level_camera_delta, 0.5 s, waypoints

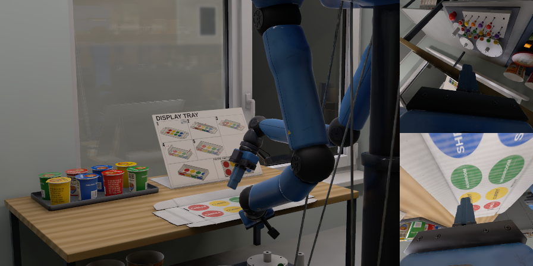R 104 481 1905, -43 86 -28, 54 0 -84, 0. L 178 560 1722, 17 57 80, -91 41 -10, 0. Base. Camera 1357, 0 16 99, 100 2 0

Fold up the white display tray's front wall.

R500503480494500509501 L500501500500500500500 B500500500
